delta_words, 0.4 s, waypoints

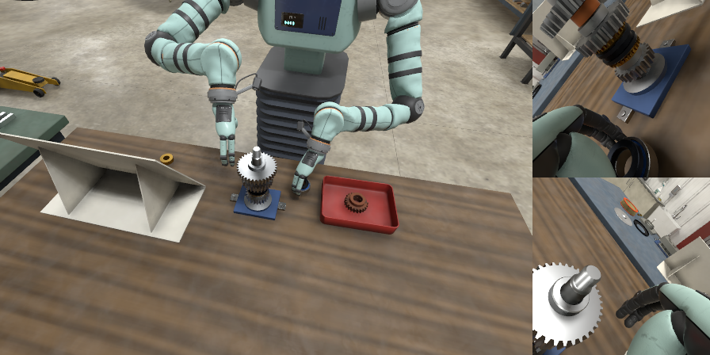R -81 435 460, 0 100 0, 0 0 -100, 59, tips 12 4 104, 18 75 106, 3 75 105. L 109 595 491, 0 100 0, 50 0 86, 46, tips 13 -10 105, 18 -69 106, 3 -69 105. Base. Camera 625, 1 76 65, 100 -1 0

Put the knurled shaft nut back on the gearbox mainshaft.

R left 114 down 49 away 107 tipaway 0 open 1t500500500i500500500m500500500 L left 14 up 138 near 5 tipaway 0 close 15t502474494i499519497m501509498 B500500500
